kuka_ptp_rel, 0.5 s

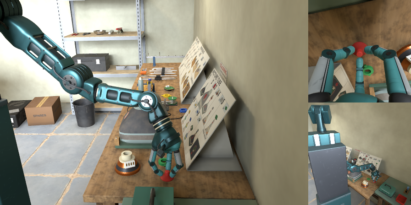R joints 85 42 42 -23 -49 -144, 99 -575 788, 0 0 -100, 37 93 0, 27, tips 0 -22 152, 19 11 152, -18 11 152. Torso joints 677. Base. Camera -634 -834 1332, 87 35 -36, 37 -93 -3

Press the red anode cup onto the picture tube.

PTP_REL {A1 0.00, A2 0.37, A3 -1.74, A4 -0.48, A5 1.26, A6 0.72}
GRIP(18.6)
SET_thumb({thumb_x 0.0, thumb_y 4.8, thumb_z 0.0})
SET_index({index_x -3.1, index_y -2.5, index_z -0.1})
SET_middle({middle_x 4.0, middle_y -2.4, middle_z 0.1})
